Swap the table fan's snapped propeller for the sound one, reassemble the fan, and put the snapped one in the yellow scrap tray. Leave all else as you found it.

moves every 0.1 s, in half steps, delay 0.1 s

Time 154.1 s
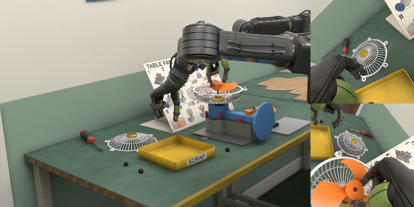C514 R554586662498599489400498498016t516524625i515566625m507544565r490542557l478541552e651540694 L506604612500600500574500432055t515488624i524419625m506419625r490459566l479461559e528531521

Rt500507498
R502498501
R500500500
R501500498
R504502498
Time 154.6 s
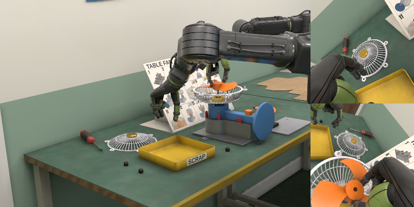C514 R553586663498599489400498498016t515523624i515566625m507545565r490542557l478541552e651540694 L506604612500600500574500432055t515488624i524419625m506419625r490459566l479461559e528531521

hold
hold
hold
R503502499
R503508499
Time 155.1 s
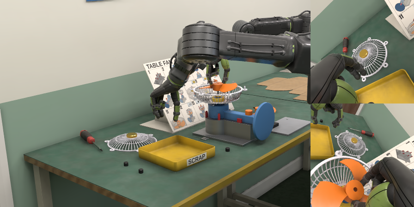C514 R554587662498599489400498498016t515524624i515566625m507544565r490542557l478541552e651540694 L506604612500600500574500432055t515488624i524419625m506419625r490459566l479461559e528531521

R503512499
R503514499
R503514499e500502500
R503512499
R503506499
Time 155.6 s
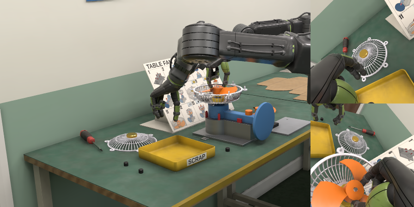C514 R554591662498599489400498498016t515524624i515566625m507544565r490542557l478541552e651541694 L506604612500600500574500432055t515488624i524419625m506419625r490459566l479461559e528531521

R503504499
hold
hold
hold
Rt500504499i501497499
R504496500t501500500i500499500
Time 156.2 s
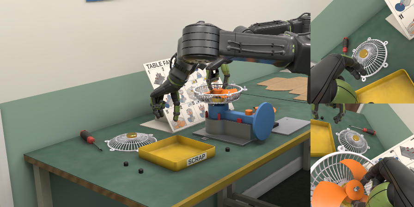C514 R554592662498599489400498498017t515523624i515566625m507545565r490542557l478541552e651542694 L506604612500600500574500432055t515488624i524419625m506419625r490459566l479461559e528531521

Rt500498500i500502500
R503492499t500496500i500504500
R503482499t500489500i500512500m500500502r500500502l500500502
R502470501t500488500i500516500m500499505l500500503
R502462501t500491500i500512500m500499507r500498506l500499503
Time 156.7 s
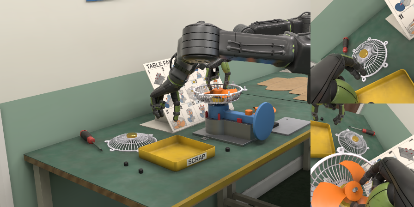C514 R554589662498599489400498498032t515514624i515578626m507544567r490542559l478541553e651540694 L506604612500600500574500432055t515488624i524419625m506419625r490459566l479461559e528531521

R503460499l501498504
Rm500500504r500500504
R503494499m500500503r500500502l501499503
Rr500500502
Rl500500502
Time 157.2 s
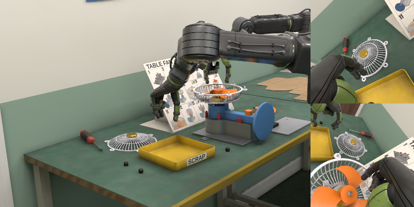C514 R554584662498599489400498498038t515510624i515583625m507543574r490541564l479539558e651538694 L506604612500600500574500432055t515488624i524419625m506419625r490459566l479461559e528531521

Rr500500502
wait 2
Rt500498500i500503500m499500504
Rt500491501i503511501m499504522
Rt500484500i505515500m498525542
Rt500481499i506518499m500549544
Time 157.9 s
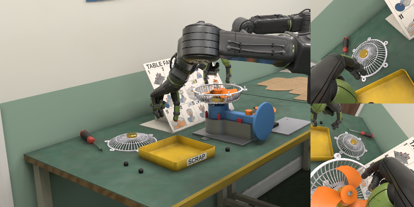C514 R554584662498599489400498498054t515501625i518593626m505547597r490541566l479539559e651538694 L506604612500600500574500432055t515488624i524419625m506419625r490459566l479461559e528531521

Ri506512498m499557528
Rm502537509
Rm501520501
Rt500499500
hold
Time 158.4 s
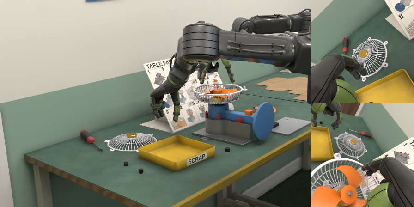C514 R554584662498599489400498498096t515488623i524605624m506605626r490541566l479539559e651538694 L506604612500600500574500432055t515488624i524419625m506419625r490459566l479461559e528531521

hold
R522490513500502500500t500506501i500493501m500494499
R543480529503506499500t500513501i500484501m500488499
R565466547503512499500t500514501e565480516
R584462558503514499500t500511501i500488500m501487500e584476516
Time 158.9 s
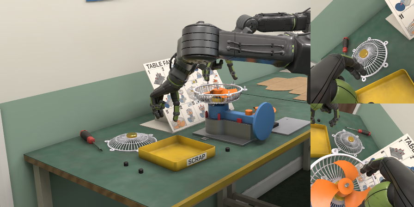C514 R561580668498600490400498503081t515498625i524591625m506596625r490541566l479539559e660536696 L506604612500600500574500432055t515488624i524419625m506419625r490459566l479461559e528531521

R594476564505518499500i500488500m501487501
R596502565507520497500t500503498i500488500m500487500
R595532560504520498500t500509499i500495500m500488500
R588558551504518498500t500511500i500495500m500495500
R579580539504512498500t500511500m500495500
